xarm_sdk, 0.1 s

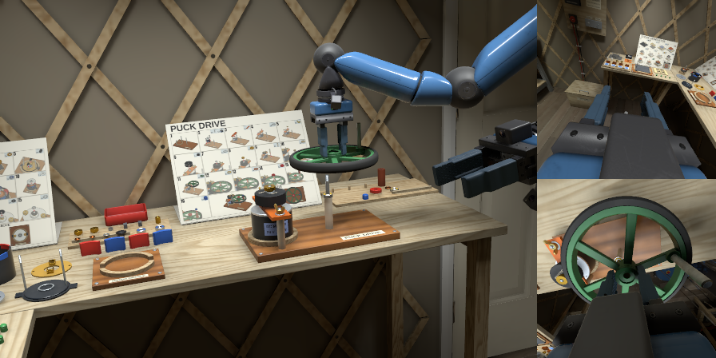R 668 -239 216, 0 0 -100, -94 -35 0, 39. L 483 402 314, 89 41 -20, 42 -91 0, 56. Base. Camera 618 1168 531, 15 -95 -26, -99 -13 -7
right.set_servo_cartesian([667.9, -238.9, 215.6, 179.8, 0.2, -69.4])
right.set_gripper_position(348)
left.set_servo_cartesian([482.9, 402.1, 313.9, -178.7, -78.4, 23.6])
left.set_gripper_position(506)
base.move(0.0, 0.0, 0.0)

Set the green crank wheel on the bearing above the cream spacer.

right.set_servo_cartesian([667.6, -237.9, 212.3, 179.8, 0.2, -69.4])
right.set_gripper_position(3)
left.set_servo_cartesian([481.8, 402.2, 306.6, -179.0, -78.5, 23.9])
base.move(0.1, 0.0, 0.0)
